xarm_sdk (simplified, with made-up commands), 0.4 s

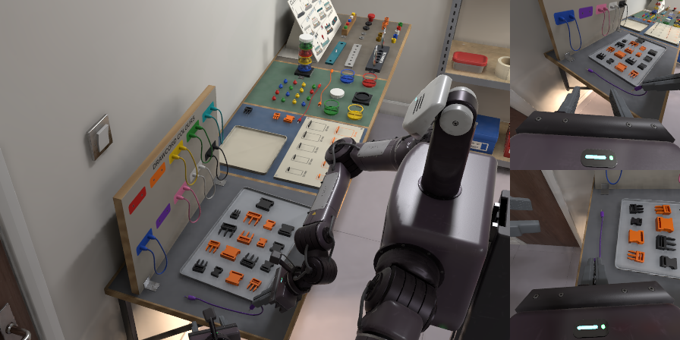R 415 20 65, 69 12 -71, 17 -98 0, 2. L 492 154 100, 51 -71 -48, -81 -59 0, 56. Base. Camera 67 931 1276, 28 -73 -63, -93 -36 0
right.set_servo_cartesian([415.3, 19.7, 65.4, -179.9, -44.6, 9.9])
right.set_gripper_position(15)
left.set_servo_cartesian([491.7, 153.6, 99.9, -179.9, -61.1, -54.1])
left.set_gripper_position(430)
base.move(0.0, 0.0, 0.0)

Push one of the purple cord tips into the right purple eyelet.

right.set_servo_cartesian([381.1, 19.8, 24.5, -180.0, -42.9, 9.8])
right.set_gripper_position(0)
left.set_servo_cartesian([491.8, 153.5, 99.9, -179.9, -61.1, -54.1])
base.move(0.0, 0.1, 0.0)
